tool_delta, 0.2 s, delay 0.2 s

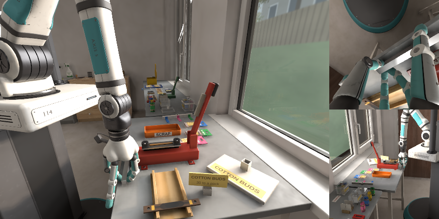R -139 369 407, 0 100 0, 99 0 15, 13, tips 0 -14 146, 100 -32 140, 8 13 145, -8 13 145, -97 -32 142. Base. Camera 386, -1 32 95, 100 2 0

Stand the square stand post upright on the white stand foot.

R467507499500500500487t500514492i501499499m496490494r504490494l496499497 B500500500
